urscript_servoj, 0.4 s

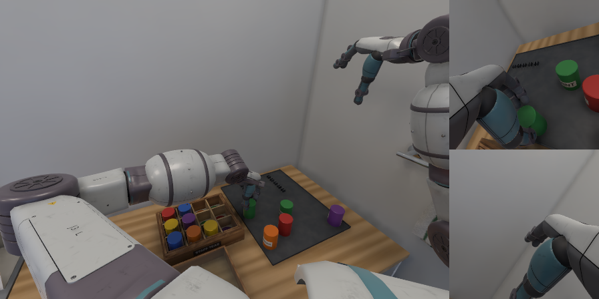R joints 90 -4 -22 109 15 -94 14, 788 99 539, 52 24 -82, 74 35 57, 119, tips 21 -14 152, 30 130 154, 6 130 155. L joints 97 75 -82 115 55 -50 41, 688 367 90, 0 0 -100, -98 18 0, 52, tips 21 -21 153, 34 -94 155, 9 -94 155. Torso joints 409. Base. Camera 62 257 663, 83 28 -48, 30 -95 -3
servoj([1.5756, -0.0761, -0.3780, 1.9072, 0.2537, -1.6336, 0.2420]) # right
rq_move(0) # right
set_thumb([0.021, -0.014, 0.152]) # right
set_index([0.030, 0.130, 0.154]) # right
set_middle([0.006, 0.130, 0.155]) # right
servoj([1.6992, 1.3093, -1.4368, 2.0103, 0.9666, -0.8673, 0.7123]) # left
rq_move(143) # left
set_thumb([0.021, -0.021, 0.153]) # left
set_index([0.034, -0.094, 0.155]) # left
set_middle([0.009, -0.094, 0.155]) # left
set_torso([0.409])
set_base([0.000, 0.000, 0.0000])

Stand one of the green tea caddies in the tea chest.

servoj([1.6803, 1.3051, -1.4405, 2.0021, 0.9455, -0.8503, 0.7225]) # left
rq_move(162) # left
set_thumb([0.021, -0.023, 0.153]) # left
set_index([0.034, -0.084, 0.155]) # left
set_middle([0.009, -0.092, 0.155]) # left
set_base([0.000, 0.000, -0.0001])
